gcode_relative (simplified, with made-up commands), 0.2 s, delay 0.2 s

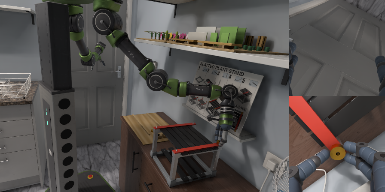R 382 -774 1010, 7 5 -100, 80 59 8, 23, tips 0 -21 144, 12 19 146, -12 19 146. L 531 685 1111, 33 34 -88, -94 6 -33, 126, tips 0 75 145, 12 -74 147, -12 -74 147. Base. Camera -440 -1066 1471, 66 68 -32, 73 -67 8

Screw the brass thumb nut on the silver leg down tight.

T1 G91 G1 X0.9 Y0.5 Z0.3 A0.0 B0.0 C25.2 S20.6
T1 M100 (thumb) 0.0 1.3 2.0
T1 M100 (index) 0.0 -3.3 1.0
T1 M100 (middle) 0.0 -5.1 1.1
